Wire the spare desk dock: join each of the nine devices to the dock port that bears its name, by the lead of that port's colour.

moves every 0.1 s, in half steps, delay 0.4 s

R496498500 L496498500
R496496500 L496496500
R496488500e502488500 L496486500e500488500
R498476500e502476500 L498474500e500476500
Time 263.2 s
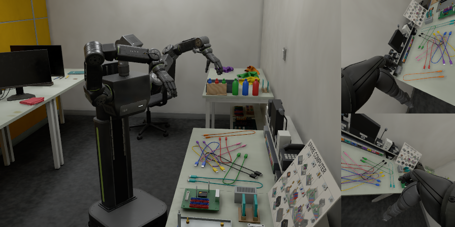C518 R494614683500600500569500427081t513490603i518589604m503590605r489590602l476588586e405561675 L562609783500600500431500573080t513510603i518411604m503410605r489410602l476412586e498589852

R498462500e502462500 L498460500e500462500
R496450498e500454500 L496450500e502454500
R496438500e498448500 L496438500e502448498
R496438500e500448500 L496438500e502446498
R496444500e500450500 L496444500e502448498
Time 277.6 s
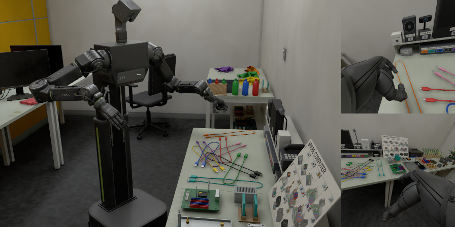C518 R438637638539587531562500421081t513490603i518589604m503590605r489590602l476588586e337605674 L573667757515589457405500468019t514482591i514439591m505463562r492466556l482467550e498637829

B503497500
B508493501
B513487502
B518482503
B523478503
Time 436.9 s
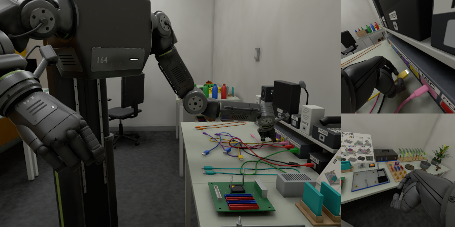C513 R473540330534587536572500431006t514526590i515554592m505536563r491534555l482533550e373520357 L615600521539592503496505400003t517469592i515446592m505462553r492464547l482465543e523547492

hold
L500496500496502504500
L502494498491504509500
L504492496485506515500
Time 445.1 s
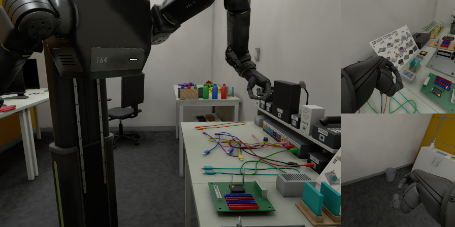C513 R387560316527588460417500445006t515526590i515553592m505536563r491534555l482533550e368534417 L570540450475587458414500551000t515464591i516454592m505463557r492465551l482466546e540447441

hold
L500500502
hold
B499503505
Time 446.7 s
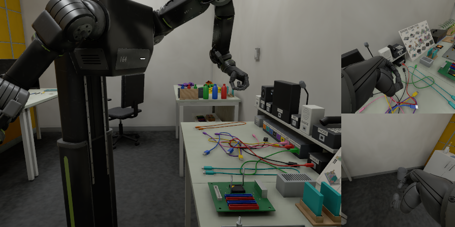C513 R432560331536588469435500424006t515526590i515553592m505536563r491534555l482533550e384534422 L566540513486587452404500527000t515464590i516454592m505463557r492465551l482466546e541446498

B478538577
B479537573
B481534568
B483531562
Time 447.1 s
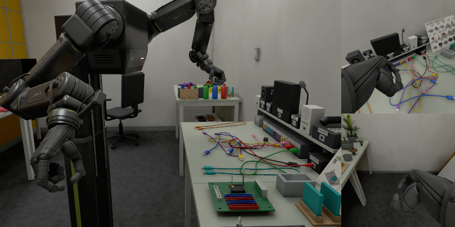C513 R463560353542588478454500411006t515526590i515553592m505536563r491534555l482533550e396534429 L551540562498587450400500504000t515464590i516454592m505463557r492465551l482466546e530446541

B485527554
B487523545
B490518535
B494513525
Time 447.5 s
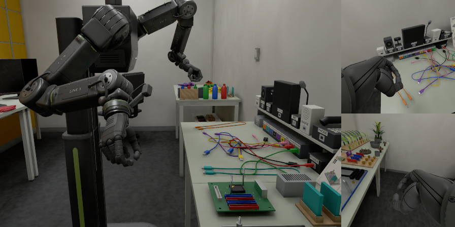C513 R486560377546588487474500403006t515526590i515553592m505536563r491534555l482533550e404534438 L528540600509587451402500483000t515464590i516454592m505463557r492465551l482466546e512446575

B497507514
B499503507
B503503508
B508507517
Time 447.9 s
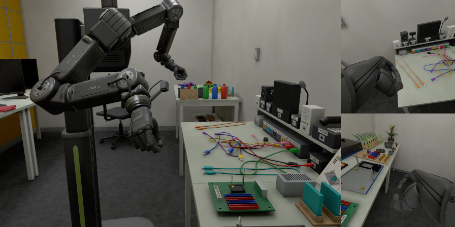C513 R495560392547588493485500401006t515526590i515553592m505536563r491534555l482533550e407534443 L512540618514587452404500472000t515464590i516454592m505463557r492465551l482466546e500446591

B513511529
B516516540
B520520549
B524524557
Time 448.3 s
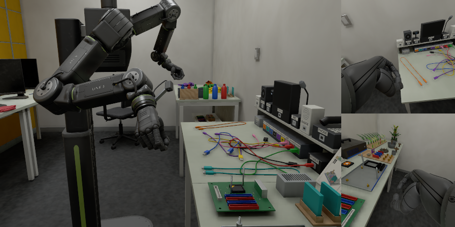C513 R500560395548588495488501401006t515526590i515553592m505536563r491534555l482533550e411534445 L510539621516587453405500469000t515464590i516454592m505463557r492465551l482466546e498446596

B527526564
B528529570
B530531575
B531533579
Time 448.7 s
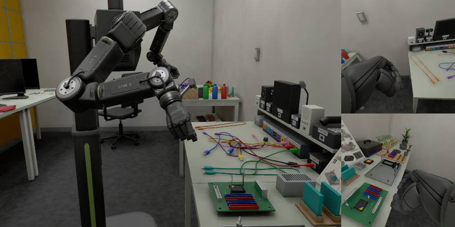C513 R524560418548588501502500400006t515526590i515553592m505536563r491534555l482533550e428534453 L502540643522587455410500456000t515464590i516454592m505463557r492465551l482466546e493447616

B532533580
B532533580
B531533578
B530532575
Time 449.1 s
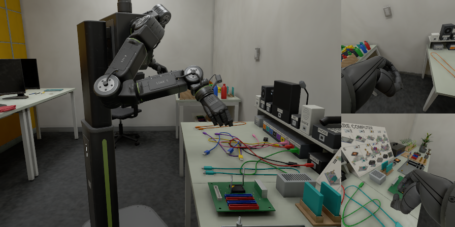C513 R554560459546588512524500403006t515526590i515553592m505536563r491534555l482533550e453534472 L483540673531587461422500437000t515464590i516454592m505463557r492465551l482466546e480446644

B529529571
B527527566
B524524558
B520520550
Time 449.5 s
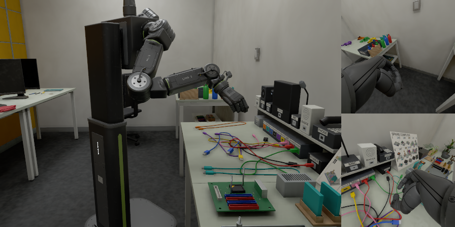C513 R575560508542588522546500411006t515526590i515553592m505536563r491534555l482533550e473534497 L456540700540587470439500421000t515464590i516454592m505463557r492465551l482466546e460446671

B516516541
B513512531
B509508519
B504504509
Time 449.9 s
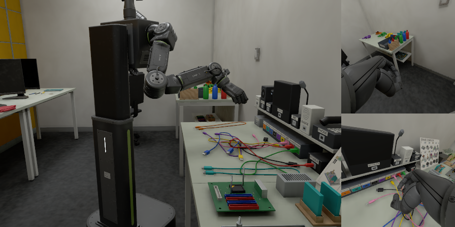C513 R583560548538588529561500421006t515526590i515553592m505536563r491534555l482533550e485534519 L431540716544587477454500411000t515464590i516454592m505463557r492465551l482466546e441446688

hold
hold
hold
hold
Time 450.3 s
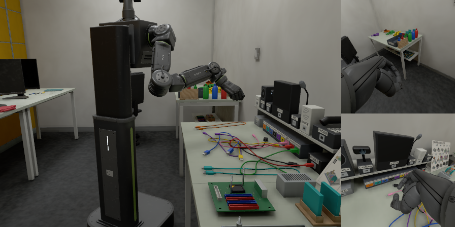C513 R584560563536588531566500425006t515526590i515553592m505536563r491534555l482533550e488534528 L421540720546587480460500408000t515464590i516454592m505463557r492465551l482466546e433446693

hold
hold
hold
hold
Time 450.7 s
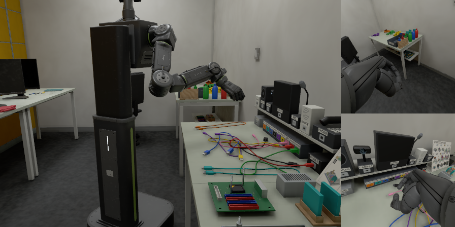C513 R584560562536588532566500425006t515526590i515553592m505536563r491534555l482533550e488534527 L421540720546587480460500408000t515464590i516454592m505463557r492465551l482466546e433446693

R503506486500506500500
R508516473500514500500
R516530449500526500500
R521542429500536500500
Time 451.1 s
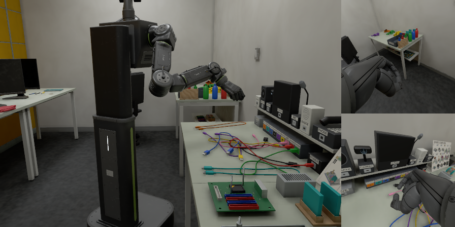C513 R584560563536588532566500425006t515526590i515553592m505536563r491534555l482533550e488534527 L421540720546587480460500408000t515464590i516454592m505463557r492465551l482466546e433446693

R529554410500548500500e514526529
R534564396500556500500e526528532
R536568390498560500500
R538568389498560500500
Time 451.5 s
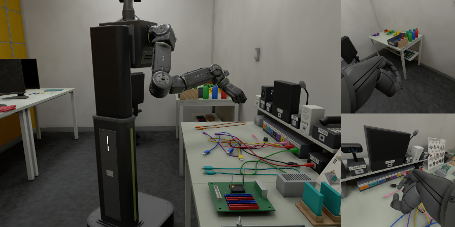C513 R587565555539588527556500417006t515526590i515553592m505536563r491534555l482533550e488537530 L421540720546587480460500408000t515464590i516454592m505463557r492465551l482466546e433446693

R538566393498558500500
R536566398500554502500e566516531
R536570420500542500500e568510527
R536572445498530500500e566506527 Li500503499
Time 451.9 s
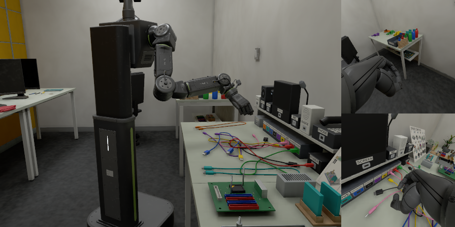C513 R594577536546588512524501403006t515526590i515553592m505536563r491534555l482533550e494542536 L421540720546587480460500408000t515464590i516454592m505463557r492465551l482466546e433446693

R534566468498518500500
R527554486
R516534495
Li501502499
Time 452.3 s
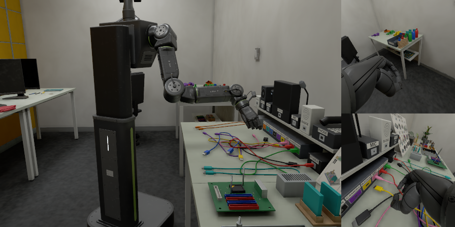C513 R602591520547588499496501400006t515526590i515553592m505536563r491534555l482533550e505544542 L422540720546587480460500408000t515464590i516455592m505463557r492465551l482466546e433446693

hold
hold
hold
hold
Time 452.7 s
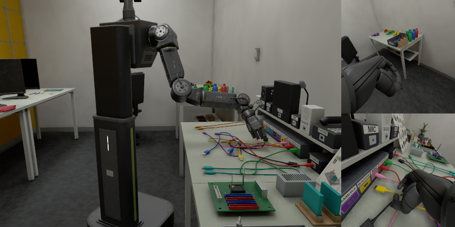C513 R605597519547588497493500400006t515526590i515553592m505536563r491534555l482533550e511545545 L422540720546587480460500408000t514464590i516455592m505463557r492465551l482466546e433446693

R504502498500504504500t500501500i500498499
R508504495501508510500t501506498i501494497m500500498r500500499l501500499
R517506491503510516500t500502500i500498499m500501500r500500501l501500500
R519508489502512520500t500506498i501494498m500501498r500500499l500500499
R515512491503510516500t499498501i499502501m500500501r500500501l500500501
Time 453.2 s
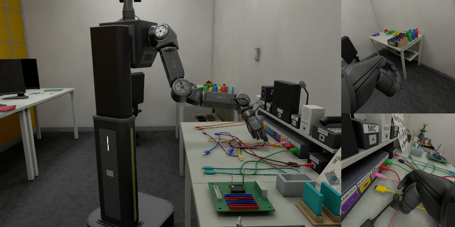C513 R605597518546589497493500400006t515526590i515553592m505536563r491534555l482533550e512545545 L421540720546587480460500408000t514464590i516455592m505463557r492465551l482466546e433446693

R509516493501508512500t500498501m500500501
R502518496
R498520498
R498514500i500501501
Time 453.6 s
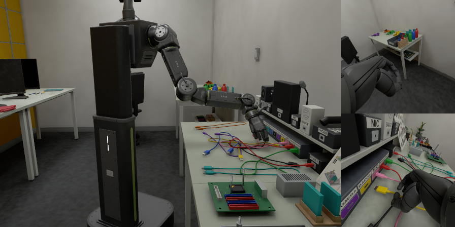C513 R608599517537593495487500401000t515530589i516548590m505537561r492534555l482533549e521542547 L422540720546587480460500408000t514464590i516455592m505463557r492465551l482466546e433446693

hold
hold
hold
hold
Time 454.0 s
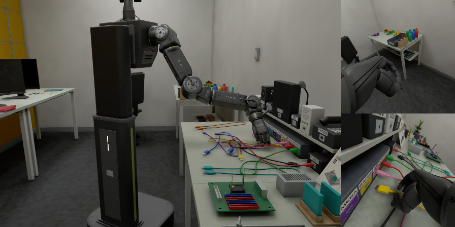C513 R608603517533594495484500401004t515528590i515551591m505537562r492534556l482533550e524542549 L422540720546587480460500408000t514464590i516455592m505463557r492465551l482466546e433446693

hold
R496496498
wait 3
Rt500503500i500497500
Rt500505500i501495500
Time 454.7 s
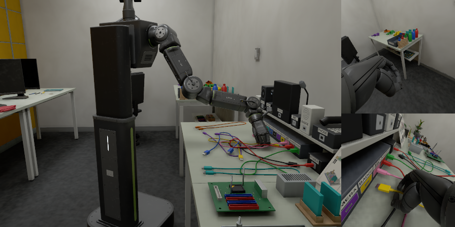C513 R608603516534594495484500401004t515527590i515552592m505537562r492534556l482533550e524542549 L422540720546587480460500408000t514464590i516455592m505463557r492465551l482466546e433446693

Ri501495500
Rt500503500i501495499
Rt500503500i500495499
Ri500495499
Rt500503500i501495499
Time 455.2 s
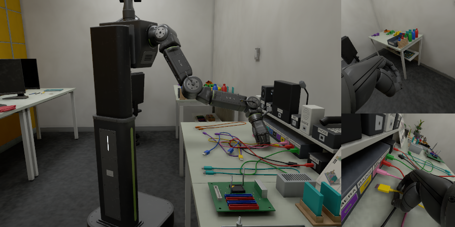C513 R608603516534594495484500401000t515531590i516548592m505537562r492534556l482533550e524542549 L422540720546587480460500408000t514464590i516455592m505463557r492465551l482466546e433446693

Rt500504499i501494498
Rt501504498i501495497
Rt501511493i502489492m500500498r500500498l500500498
Rt503517488i504483486m500500497
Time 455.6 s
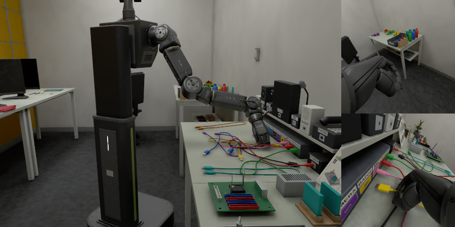C513 R608603516534594495484500401000t515532591i516545593m505536562r492534556l482533550e524542549 L422540720546587480460500408000t514464590i516455592m505463557r492465551l482466546e433446693

Rt503519487i504482485r500500497l501500498
Ri504482486m500500497l501501498
Rr500500498
R498496500m500500497r500500498l500500498
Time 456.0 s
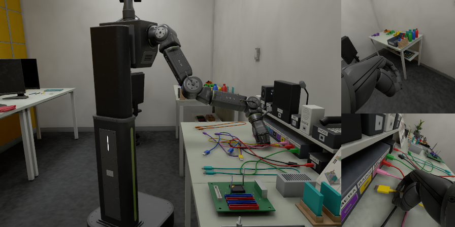C513 R608603516534594495484500401000t515533590i516544592m505537560r492534554l482533549e524542549 L422540720546587480460500408000t514464590i516455592m505463557r492465551l482466546e433446693

R498490502500500496500r500500498l500500498 Li500501499
R496482506499498492500m500500497r500500498
R493474514499490488500r500500498l500500498
R490468523499480486500m500500498r500500498 Li500502499
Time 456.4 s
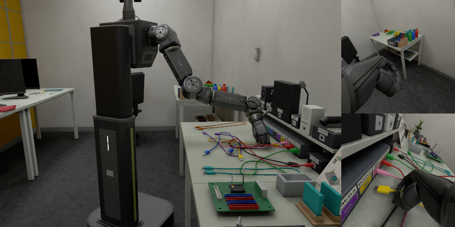C513 R608603516534594495484500401000t515533590i516544592m505537557r492534551l482534546e524542549 L422540720546587480460500408000t514464590i516455592m505463557r492465551l482466546e433446693

R487460535499468484500m500501498r500501498l500501498e434508469
R485456545499456484500
R480466557501446486500r500501499
R477480564503438490500r500501499
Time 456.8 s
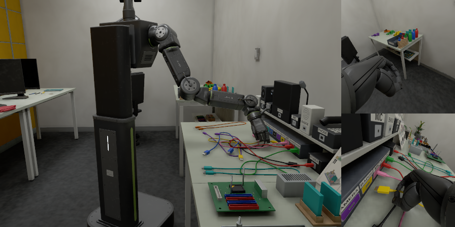C513 R608599519539592496489500401000t515533590i516544592m505537555r492534549l482534544e519544547 L422540720546587480460500408000t514464590i516454592m505463557r492465551l482466546e433446693

R475494570502434494500
R475498572502432496500e449474452
R477500570502432496500e462466447
R475502570504432496500e474458446
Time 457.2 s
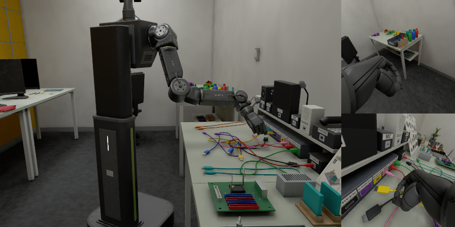C513 R605593529546588509520500402000t515533590i516544592m505538553r492535548l482535543e505544541 L421540720546587480460500408000t514464590i516454592m505463557r492465551l482466546e433446693

R471508570504432498500e484454447
R465514572502432498500e494450447
R461518571502432500500
R459520567502434500500
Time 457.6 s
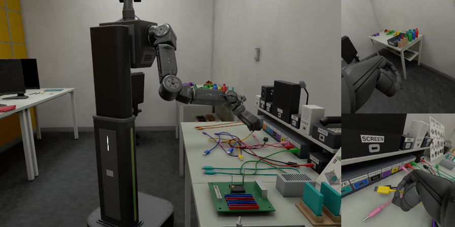C513 R601593542540587528558500418000t515533590i516544592m505538553r492536547l482535543e498539532 L421540720546587480460500408000t514464590i516454592m505463557r492465551l482466546e433446693

R463518559502442500500
R468520548500452500500
R476526530500466502500
R483532513498478502500
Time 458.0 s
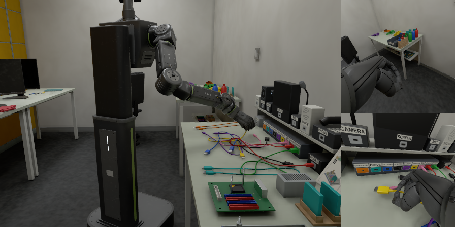C513 R594596556526587542586500448000t515533590i516544592m505538553r492536547l482535543e498530523 L421540720546587480460500408000t514464590i516454592m505463557r492465551l482466546e433446693

R488534501496488502500
R492532495496494502500
R494522496
hold
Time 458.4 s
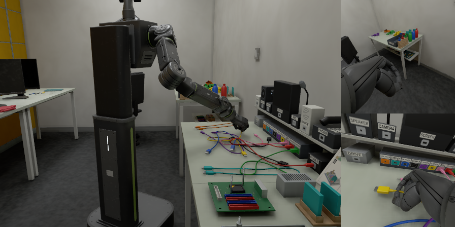C513 R589600562515587547595500470000t515533590i516544592m505538553r492536547l482535543e502525520 L421540720546587480460500408000t514464590i516454592m505463557r492465551l482466546e433446693

R498502498
hold
hold
hold
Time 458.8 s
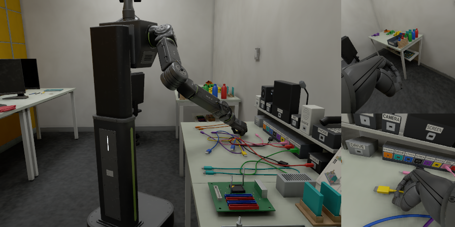C513 R588605562513588546596500473000t515533590i516544592m505538553r492536547l482535543e503526521 L421540720546587480460500408000t514464590i516454592m505463557r492465551l482466546e433446693

hold
hold
hold
hold
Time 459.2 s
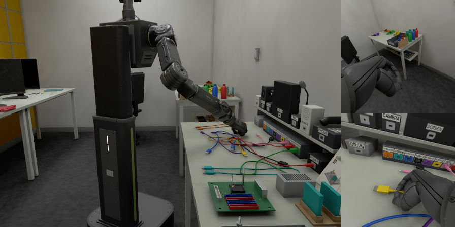C513 R588605562513588546596500473000t515533590i516544592m505538553r492536547l482535543e503526521 L421540720546587480460500408000t514464590i516454592m505463557r492465551l482466546e433446693

hold
hold
hold
hold
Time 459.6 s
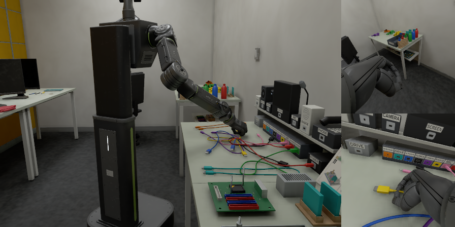C513 R588605562513588546596500473000t515533590i516544592m505538553r492536547l482535543e503526521 L421540720546587480460500408000t514464590i516454592m505463557r492465551l482466546e433446693

hold
hold
hold
Rt503518488i504483487
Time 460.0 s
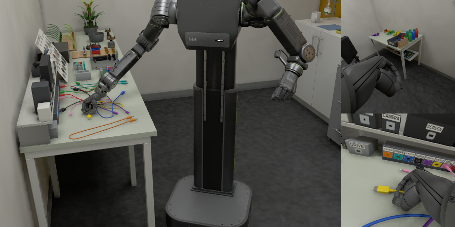C524 R394708706497588453400500506000t515533590i516544592m505538553r492536547l482535543e468629763 L590642586451587510519500598000t514464590i516454592m505463557r492465551l482466546e574549610

Rt501511493i502490492m500500502r500500501l500500501
Rt500498498i500503498m500499503r500499505l501499505
Rt499490501i498512500m500499508r500499507l501498506
Rt499488502i498513501m500499507r500499506
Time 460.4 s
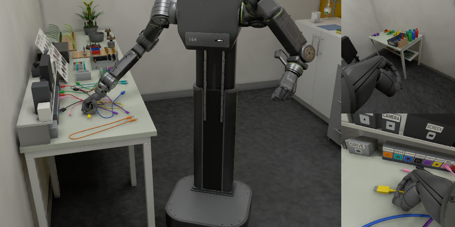C524 R394708706497588453400500506000t515533590i516544592m505538553r492536547l482535543e468629763 L590642586451587510519500598000t514464590i516454592m505463557r492465551l482466546e574549610

Rt499490502i498511501r500499504l500499503
Rt500496500i500503500
Rm500500501l500500501
R502494501t500501500
